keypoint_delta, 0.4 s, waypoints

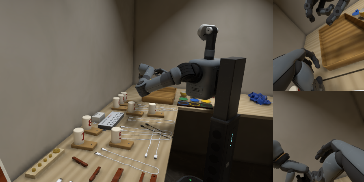R 175 346 1836, -85 36 -38, -53 -57 63, 34, tips 17 22 123, 26 72 124, 6 72 124, -13 40 67. L 76 454 1780, 0 100 0, 5 0 -100, 12, tips 17 -27 108, 26 -66 109, 6 -44 75, -13 -40 66. Base. Camera 607, 1 26 97, 100 -3 0

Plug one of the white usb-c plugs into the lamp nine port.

R501499500503503498498498504t500500500i500500500m500500500r500500499 L501500500500499496500499505t500500500i500500500m500500500r500500500 B500500604
